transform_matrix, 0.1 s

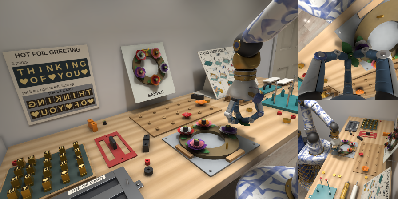R 306 -42 62, 0 0 -100, 91 42 0, 11, tips 0 -10 132, 20 11 132, -8 4 132. Base. Camera 6 460 344, 83 -45 -32, -50 -86 -9
matrix: -0.421 0.907 0.000 0.306 0.907 0.421 -0.003 -0.042 -0.003 -0.002 -1.000 0.062; gripper: 0.011; thumb: 0.000 -0.010 0.132; index: 0.020 0.011 0.132; middle: -0.008 0.004 0.132
base: 0.000 0.000 0.000

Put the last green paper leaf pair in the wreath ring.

matrix: -0.147 0.989 -0.006 0.305 0.989 0.147 -0.002 -0.026 -0.001 -0.006 -1.000 0.069; gripper: 0.000; thumb: 0.000 -0.008 0.131; index: 0.016 0.008 0.131; middle: -0.005 0.003 0.130
